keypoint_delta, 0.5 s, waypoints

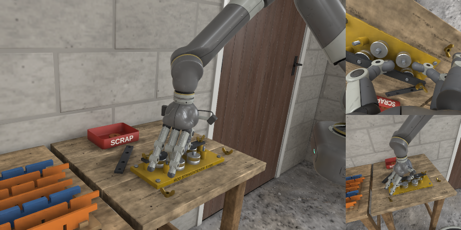R 46 382 793, 0 100 1, -41 1 -91, 41, tips 0 -33 158, 30 122 159, 0 31 160, -30 122 159. Base. Camera 436, 2 30 95, 100 -7 0

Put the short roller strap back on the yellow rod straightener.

R459467516506500479491498515t500505500i500503498m500494500r500502498
